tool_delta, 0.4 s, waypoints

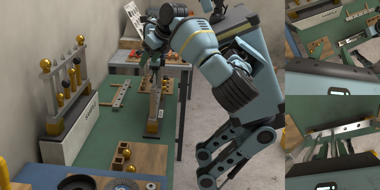R 65 509 1214, 2 100 1, 14 -1 99, 30. L 23 323 947, -36 86 35, 68 0 73, 56. Base. Camera 718, 0 44 90, 100 0 0

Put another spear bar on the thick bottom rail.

R499500493500500500498 L500500500500500500500 B500500500
